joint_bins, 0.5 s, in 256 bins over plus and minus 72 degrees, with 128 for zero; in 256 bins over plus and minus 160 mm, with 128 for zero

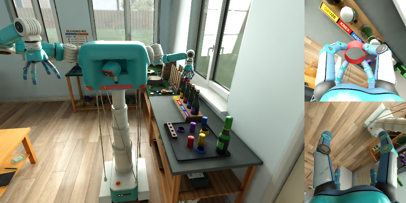R joints 82 81 -52 116 -68 105 148, 366 -317 548, 0 0 -100, 0 100 0, 126, tips 0 -73 123, 72 0 123, 0 72 123, -72 0 123. L joints -67 17 80 108 -109 105 20, -207 615 328, 0 -1 -100, 3 100 -1, 52, tips 0 33 123, 33 0 123, 0 -33 123, -33 0 123. Torso joints 585. Base. Camera 1176 82 793, -89 14 -44, 14 99 2

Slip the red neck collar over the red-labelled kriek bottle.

128 128 128 128 128 128 128 255 128 128 128 128 128 128 128 128 128 128 128 128 128 138 134 95 124 125 100 97 128 128 128 128 128 128 128 128 128 128 128 128 128 128 128 128
